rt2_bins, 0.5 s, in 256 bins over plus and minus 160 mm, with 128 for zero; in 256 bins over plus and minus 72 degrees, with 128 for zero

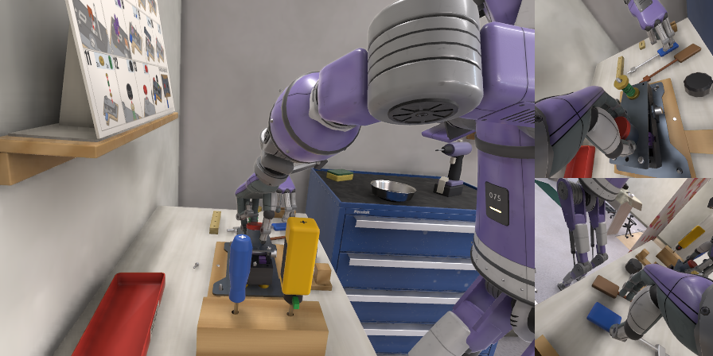R 352 -389 55, 0 0 -100, -22 98 0, 52, tips 15 13 124, 24 80 126, 6 81 125, -10 40 66. L 463 -121 112, 1 17 -99, -41 90 15, 30, tips 15 -22 124, 24 -67 126, 6 -68 125, -10 -43 56. Base. Camera 552 501 403, -16 -95 -26, -99 14 9

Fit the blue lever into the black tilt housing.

0 132 123 126 128 128 128 115 128 128 128 128 128 128 128 128 128 128 128 128 128 128 128 128 128 128 215 128 128 128 128 128 128 128 128 128 128 128 128 128 128 128
